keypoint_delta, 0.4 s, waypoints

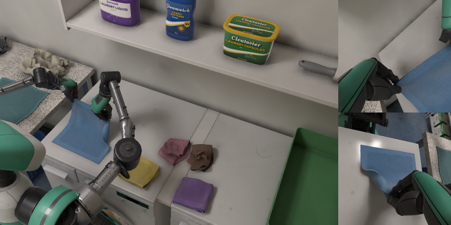R -260 1103 1029, 26 93 25, -88 33 -35, 0, tips 22 46 122, 20 61 127, 5 45 122, -13 47 121, -28 49 109. L -430 1091 1119, 2 100 -1, -55 0 -84, 0, tips 16 -43 125, 22 -56 127, 3 -45 124, -13 -47 121, -27 -49 110. Base. Camera 2066, 0 72 69, 100 0 0

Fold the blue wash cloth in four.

R504543521515493497515495500t499530482i499471488m500498499r500500500l500500500 L512544523498501503498501503t504460477i496528487m503509495l500500500 B500500500
